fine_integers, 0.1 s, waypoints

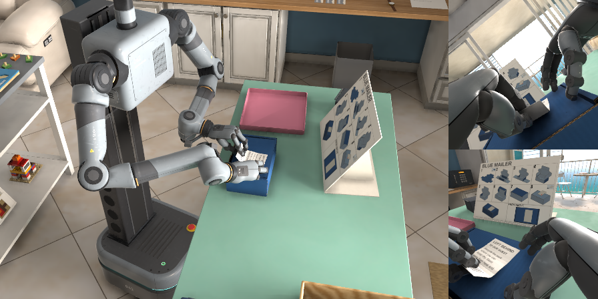R 505 -8 879, -23 64 -74, 87 47 13, 61, tips 18 8 124, 27 85 124, 6 86 125, -13 40 66. L 443 53 887, 63 12 -77, -75 -16 -64, 0, tips 17 -40 123, 24 -50 125, 6 -52 124, -14 -43 56. Base. Camera 1036 -1113 1985, -38 67 -64, 88 48 -2
50489,-824,87863,-12303,-21802,-6355,6141,1777,767,12377,2706,8519,12439,560,8598,12487,-1312,4035,6641,44259,5274,88718,-19721,16094,-5974,0,1684,-3999,12314,2374,-5021,12486,560,-5182,12356,-1358,-4306,5631,0,0,0

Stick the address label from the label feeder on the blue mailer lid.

50399,-778,86688,-12281,-21845,-6253,4646,672,1056,12276,2741,8525,12437,560,8222,12487,-1316,4032,6634,44619,5299,88607,-19787,16147,-5926,0,2323,-6905,10821,2183,-3120,11607,560,-4233,11842,-1347,-4309,5623,-3,1,7
